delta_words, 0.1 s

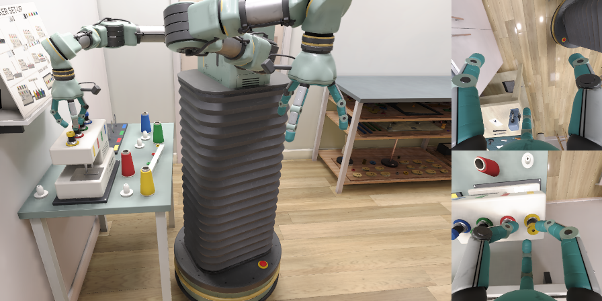R -485 420 971, -1 100 0, -46 0 -89, 34, tips 0 -25 146, 22 12 146, -22 13 146. L 178 256 637, 0 100 0, -46 0 89, 142, tips 0 82 147, 71 -41 147, -71 -41 147. Base. Camera 698, 2 46 89, 100 -3 0

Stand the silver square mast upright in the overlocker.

R right 12 up 6 away 17 tipaway 0 close 1t500500500i501500500m501500501 L away 1 tipaway 0 B500500500
